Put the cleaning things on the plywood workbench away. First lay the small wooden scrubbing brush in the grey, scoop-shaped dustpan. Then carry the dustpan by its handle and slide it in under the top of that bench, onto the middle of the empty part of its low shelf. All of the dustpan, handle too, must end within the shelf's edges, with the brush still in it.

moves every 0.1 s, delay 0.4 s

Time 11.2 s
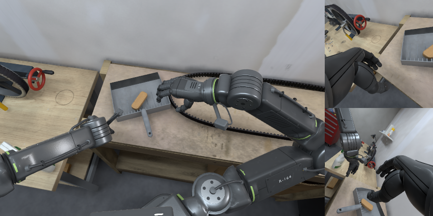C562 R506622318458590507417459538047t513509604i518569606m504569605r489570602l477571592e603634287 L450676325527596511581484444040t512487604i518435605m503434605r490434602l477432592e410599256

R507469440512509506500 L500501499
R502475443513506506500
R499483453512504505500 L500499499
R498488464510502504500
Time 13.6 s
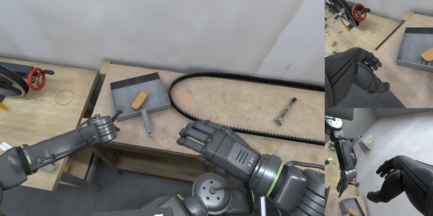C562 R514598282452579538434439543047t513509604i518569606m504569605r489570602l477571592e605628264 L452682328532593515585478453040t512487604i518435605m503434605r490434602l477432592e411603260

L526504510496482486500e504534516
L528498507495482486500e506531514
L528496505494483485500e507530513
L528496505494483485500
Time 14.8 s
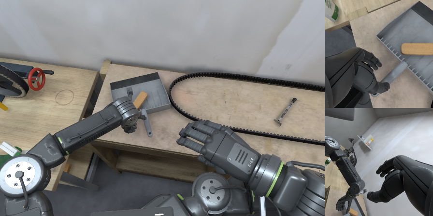C562 R514598282452579538434439543047t513509604i518569606m504569605r489570602l477571592e605628263 L478690338558576528578438508040t512487604i518435605m503434605r490434602l477432592e418631275

hold
hold
L500500499t500497500i500501500r500502500l500502500
L501502500500499500500t501488499i500506500m500503500
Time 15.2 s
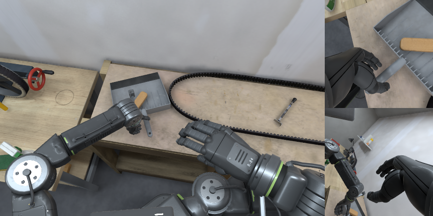C562 R514598282452579538434439543047t513509604i518569606m504569605r489570602l477571592e605628263 L480693338559575530576436510040t512487604i518435605m503434605r490434602l477432592e419633276

L502505500t500497500i500501500m500501500e503507502
L502506501500498500500t501488498i500506499m500504499e504511503
L502506501t500505500i500498500m500501500e504512503
L502506500499498500500t500506501e503512502
L502505500e504508502
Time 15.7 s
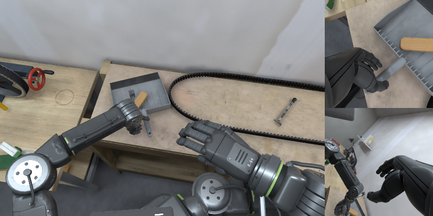C562 R514598282452579538434439543047t513509604i518569606m504569605r489570602l477571592e605628263 L480694338559575530576436510031t513480604i518438605m503436605r490436602l477434592e420634276

L503505500
L503506501
L504506501
L503506501500499500500
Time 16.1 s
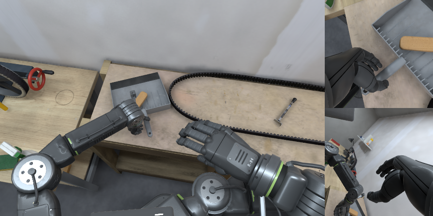C562 R514598282452579538434439543047t513509604i518569606m504569605r489570602l477571592e605628263 L481696339559575530576436512034t513483604i518437605m503437605r490436602l477434592e420637276

L503505500
L503505501
L504505501
L504506501
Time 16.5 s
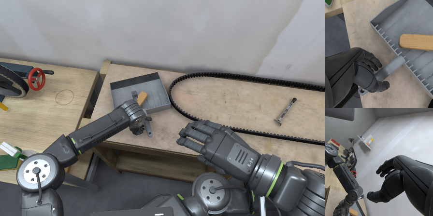C562 R514598282452579538434439543047t513509604i518569606m504569605r489570602l477571592e605628263 L482698340558575530576436513036t513485605i518436605m503437605r490436602l477434592e422639277

L504505500500499500500
L503505500
L503505501
L504505501e505509502
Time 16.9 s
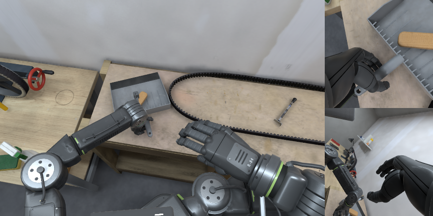C562 R514598282452579538434439543047t513509604i518569606m504569605r489570602l477571592e605628263 L483701341558575531576436513036t513485605i518436605m503437605r490436602l477434592e424641278

L504505501e505511501
L504505501e505511501
L503504501e506509502
hold
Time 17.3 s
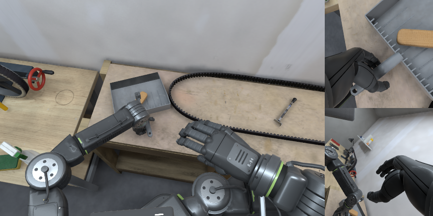C562 R514598282452579538434439543047t513509604i518569606m504569605r489570602l477571592e605628263 L485702341558575531576436514036t513485605i518436605m503437605r490436602l477434592e425642278

hold
L500499498500500500500
L500499498
hold
